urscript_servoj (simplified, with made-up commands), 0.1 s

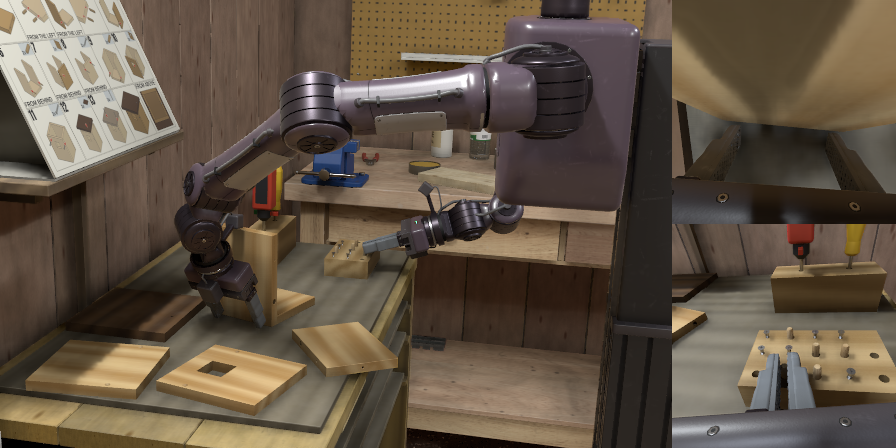R joints 24 81 -104 115 63 -9 -122, 399 -326 68, 94 14 -31, 15 -99 0, 6. L joints 86 13 -125 58 -37 39 42, 563 24 28, -16 -47 -87, -95 30 0, 80. Torso joints 778. Base. Camera 81 1446 595, 21 -94 -26, -98 -22 2
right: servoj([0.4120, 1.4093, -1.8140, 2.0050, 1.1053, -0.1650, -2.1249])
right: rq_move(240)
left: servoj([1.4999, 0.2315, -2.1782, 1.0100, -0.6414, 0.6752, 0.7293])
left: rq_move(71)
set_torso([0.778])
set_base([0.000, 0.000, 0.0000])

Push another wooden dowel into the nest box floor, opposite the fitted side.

right: servoj([0.4132, 1.4150, -1.8132, 2.0111, 1.1019, -0.1656, -2.1251])
right: rq_move(255)
set_base([0.000, 0.000, 0.0002])
